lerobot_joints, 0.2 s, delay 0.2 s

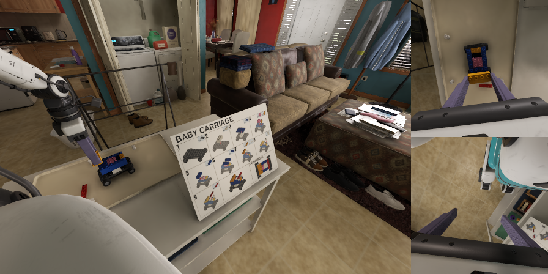R joints 113 52 -70 137 -51 104 -88, 242 -184 285, 0 0 -100, 0 100 0, 128. L joints 1 138 -57 103 -33 45 -55, 225 616 134, 0 0 -100, -26 -97 0, 62. Torso joints 328. Base. Head 35 38. Camera 141 50 530, 65 45 -62, 57 -82 0
{"right_j1.pos": 113.5, "right_j2.pos": 52.1, "right_j3.pos": -70.4, "right_j4.pos": 136.5, "right_j5.pos": -51.4, "right_j6.pos": 103.6, "right_j7.pos": -88.2, "right_grip.pos": 100, "left_j1.pos": 0.8, "left_j2.pos": 137.7, "left_j3.pos": -56.6, "left_j4.pos": 102.5, "left_j5.pos": -32.5, "left_j6.pos": 45.5, "left_j7.pos": -54.7, "left_grip.pos": 49, "t1.pos": 327.9, "forward.pos": 0.0, "left.pos": 0.0, "turn_left.pos": 0.0, "pan.pos": 35.0, "tilt.pos": 38.0}

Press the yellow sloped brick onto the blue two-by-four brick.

{"right_j1.pos": 113.5, "right_j2.pos": 52.1, "right_j3.pos": -70.4, "right_j4.pos": 136.5, "right_j5.pos": -51.4, "right_j6.pos": 103.6, "right_j7.pos": -88.1, "right_grip.pos": 100, "left_j1.pos": 0.2, "left_j2.pos": 136.9, "left_j3.pos": -56.0, "left_j4.pos": 102.1, "left_j5.pos": -32.7, "left_j6.pos": 45.1, "left_j7.pos": -54.5, "left_grip.pos": 41, "t1.pos": 327.9, "forward.pos": -0.2, "left.pos": 0.0, "turn_left.pos": 0.0, "pan.pos": 35.0, "tilt.pos": 38.0}
